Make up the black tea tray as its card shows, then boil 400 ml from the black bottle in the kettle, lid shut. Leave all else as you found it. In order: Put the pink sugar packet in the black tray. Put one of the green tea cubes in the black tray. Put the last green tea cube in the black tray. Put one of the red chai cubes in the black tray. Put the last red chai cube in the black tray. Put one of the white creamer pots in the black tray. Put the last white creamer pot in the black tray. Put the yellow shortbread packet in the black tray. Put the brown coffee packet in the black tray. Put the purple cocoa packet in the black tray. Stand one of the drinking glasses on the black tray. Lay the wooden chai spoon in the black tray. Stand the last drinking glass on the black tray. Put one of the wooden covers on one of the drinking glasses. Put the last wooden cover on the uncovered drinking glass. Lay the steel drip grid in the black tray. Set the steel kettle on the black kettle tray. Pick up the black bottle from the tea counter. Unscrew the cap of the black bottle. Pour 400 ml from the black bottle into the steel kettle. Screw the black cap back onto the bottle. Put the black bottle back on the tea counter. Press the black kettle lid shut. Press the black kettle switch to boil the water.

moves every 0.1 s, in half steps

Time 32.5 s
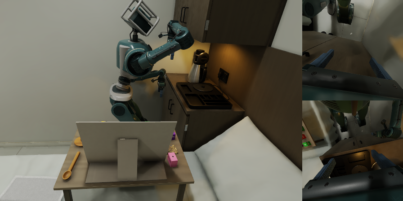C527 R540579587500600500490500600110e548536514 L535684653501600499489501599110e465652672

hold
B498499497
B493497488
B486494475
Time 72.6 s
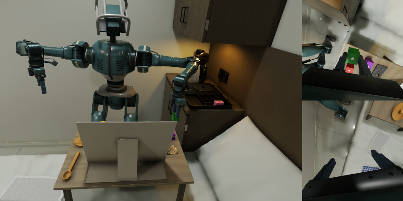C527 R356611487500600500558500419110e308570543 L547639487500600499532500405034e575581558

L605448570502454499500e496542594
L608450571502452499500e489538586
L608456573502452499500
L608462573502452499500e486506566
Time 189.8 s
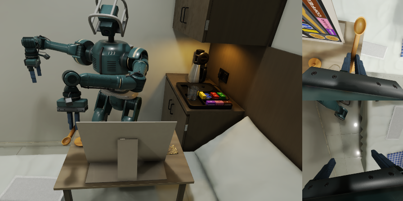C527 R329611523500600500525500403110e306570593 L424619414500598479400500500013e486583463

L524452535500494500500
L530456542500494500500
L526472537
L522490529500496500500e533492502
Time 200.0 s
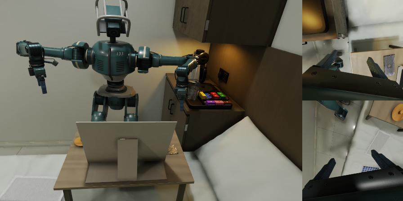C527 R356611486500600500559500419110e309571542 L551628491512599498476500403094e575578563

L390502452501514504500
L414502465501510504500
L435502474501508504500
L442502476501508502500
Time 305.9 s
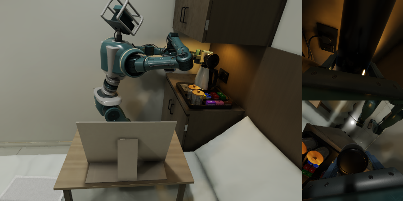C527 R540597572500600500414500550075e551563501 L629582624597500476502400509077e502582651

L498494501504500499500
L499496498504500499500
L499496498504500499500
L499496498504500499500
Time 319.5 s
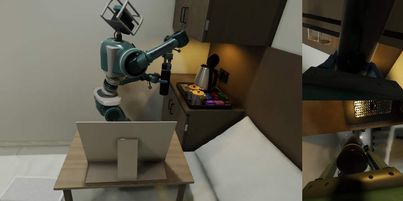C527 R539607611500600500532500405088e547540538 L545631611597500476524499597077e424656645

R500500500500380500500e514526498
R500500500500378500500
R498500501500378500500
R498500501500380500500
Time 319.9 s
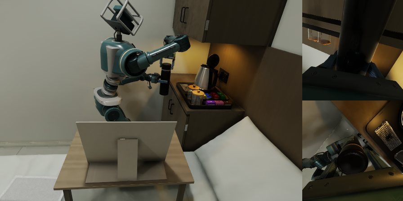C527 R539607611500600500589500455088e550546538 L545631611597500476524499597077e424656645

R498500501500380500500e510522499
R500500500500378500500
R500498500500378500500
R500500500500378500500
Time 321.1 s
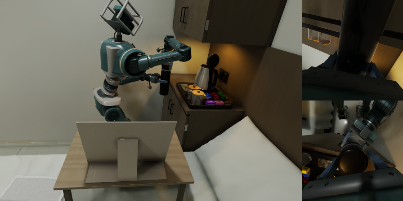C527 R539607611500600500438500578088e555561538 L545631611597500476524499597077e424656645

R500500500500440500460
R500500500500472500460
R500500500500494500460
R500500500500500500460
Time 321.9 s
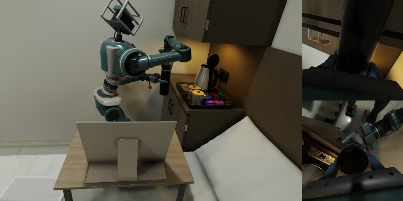C527 R539607611500600500419500559076e555561538 L545631611597500476524499597077e424656645

R498500501500514500500
R498500501500540500500
R500500500500572500500
R499500498500598500500
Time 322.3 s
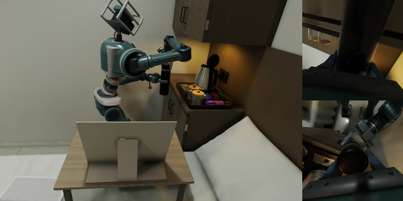C527 R539607611500600500432500573076e555560538 L545631611597500476524499597077e424656646

R499500498498614501500e495478495
R499500498498620501500
R498500501498620501500
R498500501498620501500
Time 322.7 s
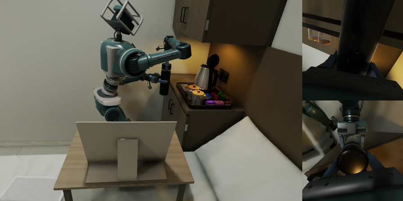C527 R539607611501600500517499599076e554556538 L545631611597500476524500597077e424656646

R498502499499618502500e492478500 L500498500502500499500
R499502498501620502500
R499500498501620502500
R498500501499622502500
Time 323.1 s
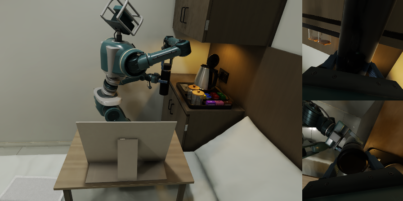C527 R539607611501600500586499552076e552552537 L545631611597501475525499597077e424656646

R498500501499620502500e490474503
R498502501501620502500
R498502501501618502500
R498502501501620502500
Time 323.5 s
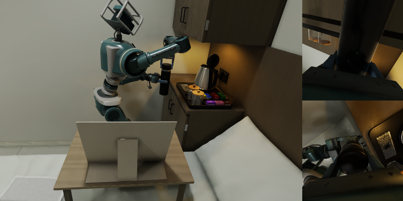C527 R539607611501600500595499469076e550546538 L545631611597501475525499597077e424656646

R498500501501604502500e487476499
R500500500502576501500
R500500500502556501500
R500500500501548502500
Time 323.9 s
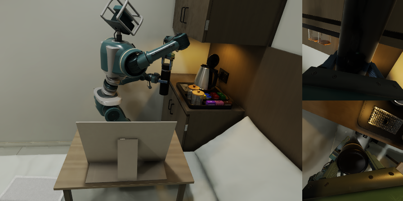C527 R539607611501600500560499420076e548542538 L545631611597501475525499597077e424656646

R501500502501546502500 L500498500
R499500502502546501500
R500500500502546501500
R500500500502546499500
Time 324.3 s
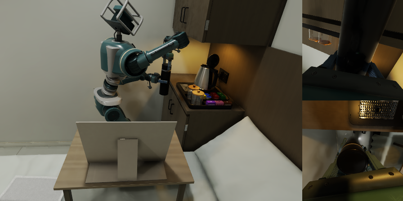C527 R539607611500600499532499405076e547541538 L545631610597501474526499597077e424655647

R501500502502550499500
R501500502502552499500
R502500499502548499500
R502500499502538499500
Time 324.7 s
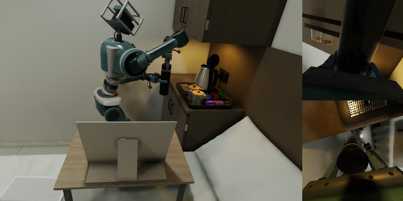C527 R538607611500600499504500400076e546539538 L545631610596500471529499596077e425655651

R500500500500494500500 L500498500502498499500
hold
hold
hold
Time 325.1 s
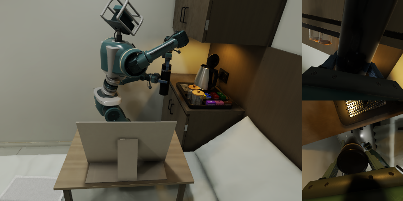C527 R539607610500600500504500400076e546539538 L545631610597501474526499597077e424655647

hold
R498500501500494500522
hold
hold
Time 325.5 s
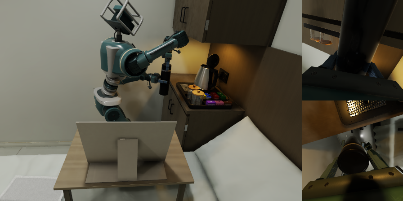C527 R538607611500600500506500400089e546539538 L545631610596500472528499596077e425655649

L500498500500502500500
hold
hold
R500498500
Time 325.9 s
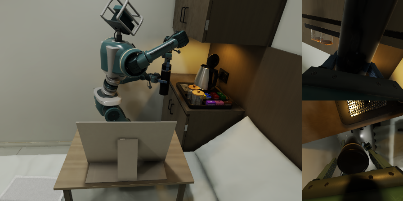C527 R538607611500600500507500400098e546539538 L545631610596500471529499596077e425655650

R500486500
R500472500
R499452498
R500444494
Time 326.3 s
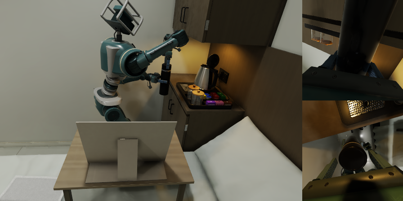C527 R538602610500600500507500400098e545538537 L545631610596500471529499596077e425655650

R501456479
R502478460
R501498434
R502510413
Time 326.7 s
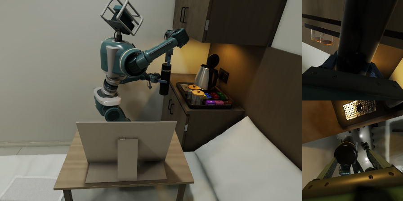C527 R539596602500600500507500400098e545536528 L545631610596500471529499596077e425655650

R503516400e495512402
R502516396
R501514402
R500514415
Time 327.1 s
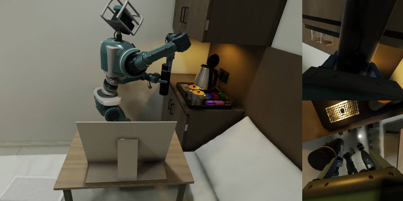C527 R539600582500600501507501400098e543540507 L545631610596500471529498596077e425655651

R501510440
R501506463 L500496500
L500488500
R501500496 L500474500
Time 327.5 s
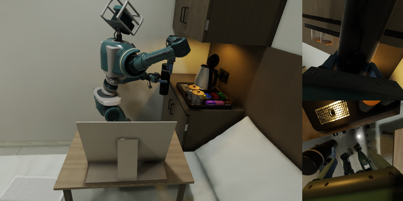C527 R540601573500600500507500400098e542544498 L545630610596501471529499596077e425655650

R500500500 L501452502
L501432502
L500414500
L502404499
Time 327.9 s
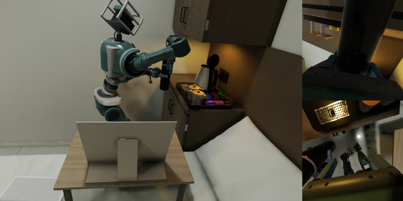C527 R540601573500600500507500400098e542544498 L545619610596501471529499596077e432654652

L502410501
L501424502
L500446500
L500466500
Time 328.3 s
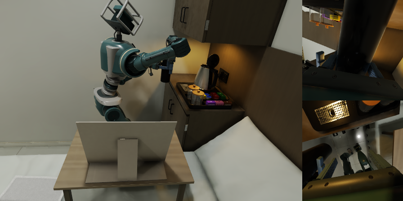C527 R540601573500600500507500400098e542544498 L545601610596501471529499596077e443652652

hold
L500494500
hold
hold
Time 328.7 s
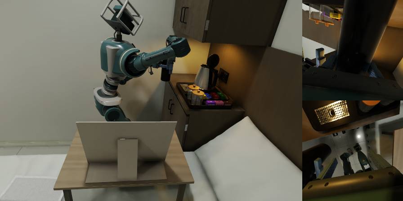C527 R540601573500600500507500400098e542544498 L545599610596500471529499596077e445652652

L500500500498500501500
hold
hold
hold
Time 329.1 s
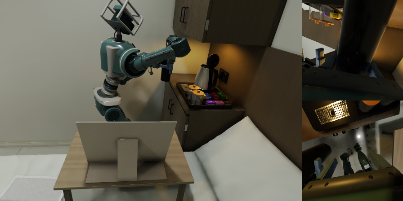C527 R540601573500600500507500400098e542544498 L545600610596500471529500596077e445652652

hold
hold
hold
hold
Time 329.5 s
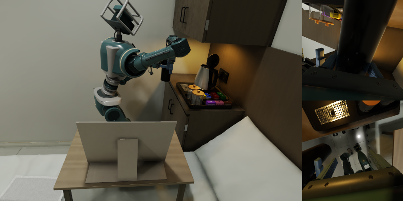C527 R540601573500600500507500400098e542544498 L545600610596500471529500596077e445652652

B501500498
B505498488
B512495471
B517493459
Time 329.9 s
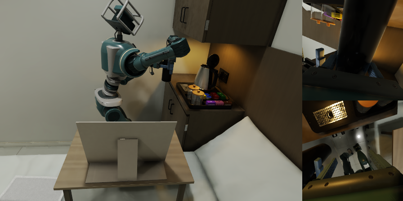C527 R541601571500600500505500400098e541544495 L547599608595500469531500595077e450652652

B518493458
B513496470
hold
L496498501
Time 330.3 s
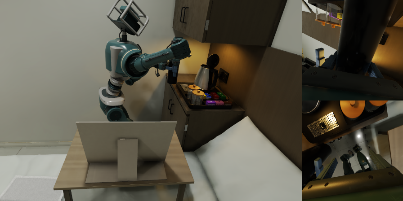C527 R547601561500600500494500400098e539544487 L557600598591501459541500591077e463652652

hold
hold
hold
hold
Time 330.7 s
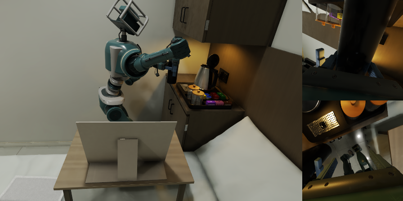C527 R546601562500600500495500400098e539544487 L556600598591500460540500591077e462652652

R508496500505504497460 L504498509500498500500
R521492501513510493460 L512498524500494500500
R542484503524518488460 L524498545500490500500
R559474505532524481500 L536500565500484500500
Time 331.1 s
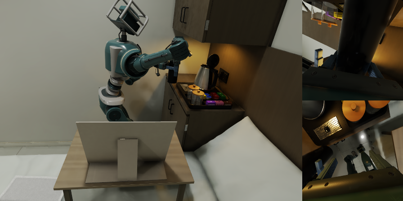C527 R551600562505600509488509401095e538546483 L559600603593500463537500593077e462652653

R576468505541532477460 L549500584500480500500
R586464504547536473460 L558500594500478500500
R592460503551538472460 L564502601502476499500
R592458503550538470460 L566504601502476499500
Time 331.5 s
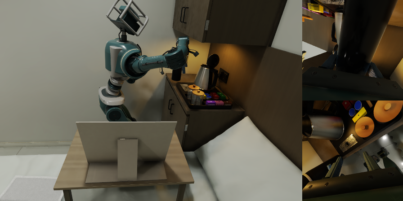C527 R568592563528589536469544415059e532555472 L570600622597500478522499597077e465649658

R589458501550538470460e474534465 L567504598500476500500
R589456499550538470460e478530473 L570504595500476500500
R590454497551538472460e484528479 L572508593500478500500
R591458499549536473500e493520489 L575508590500480500500
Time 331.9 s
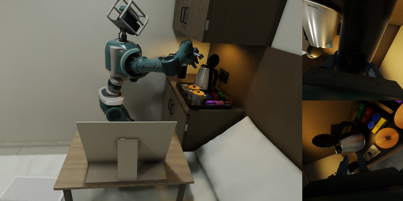C527 R585584563553568551463573443027e528562467 L583601640600500492508499600077e471646660

R590462505543532474500 L579510589500480500500
R582470514534526481500 L580510584500480500500
R561482519520516489500 L579512581500480500500
R540492518509506494500 L581510580500480500500
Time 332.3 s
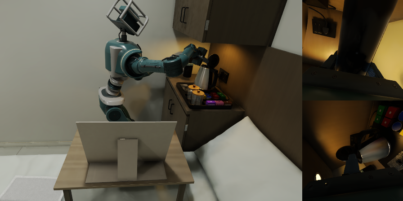C527 R604577565573542553466591475000e531562469 L602604661600500508492500600077e481641660

R520498511 L580512578500482500500
L580510578500482500500
L575510573500484500500
L569510565500484500500
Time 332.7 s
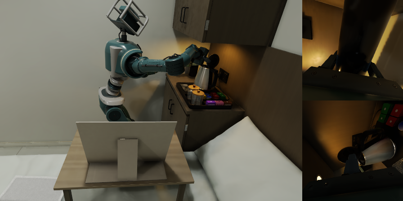C527 R607577567574540554467591476000e533561471 L618607678598500521479500598077e493632658

L552512550500488500500
L535516530501492502500
L517518516
L505516503
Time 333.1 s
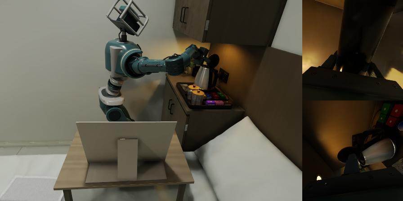C527 R607577567574540554467591476000e533561471 L626611686596500527473500596077e501625655

L499510498
hold
hold
R500500500
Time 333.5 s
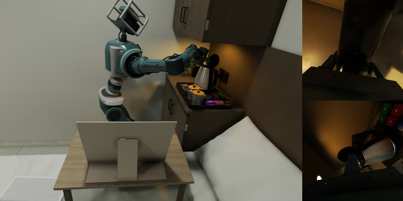C527 R607577567574540554467591476000e533561471 L626611686596500527473500596077e501625655

hold
hold
L500500500500500500500
hold
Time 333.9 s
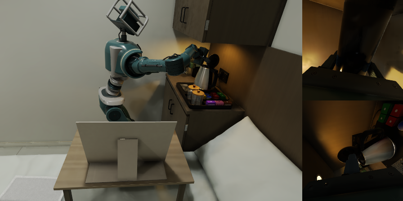C527 R606577567574540554467591476000e533561471 L626611686596500527473500596077e501625655

hold
hold
R505504505 L500500500500500500527
R513508511 L499500498
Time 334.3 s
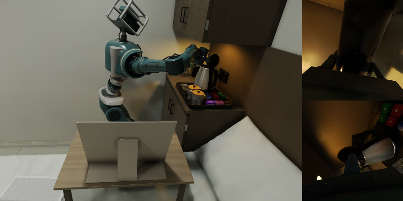C527 R607577567574540554467592476000e533561471 L626611686596500527473500596082e501625655

R526516520 L493502496
R532520527 L482504494
R526516535 L467504492
R515508540 L451500488
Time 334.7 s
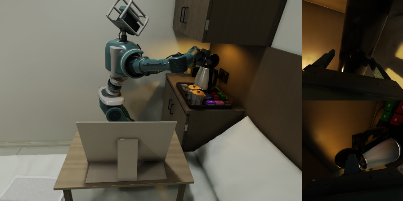C527 R612580571574541553467591476000e538560476 L624612685596500527473500596104e498629655

R503500545 L440498483
R495496545e522482536 L435498482
R495496545e519480534 L435500480
R495496545e520482536 L433500482
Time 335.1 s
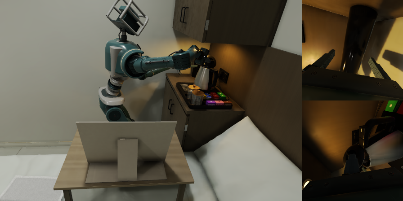C527 R612580582574540553467591476000e543557484 L609612681596500527473500596104e487639654

R503498545 L438500483
R511502543 L445500486
R521504540 L460500490
R522506538 L476500494
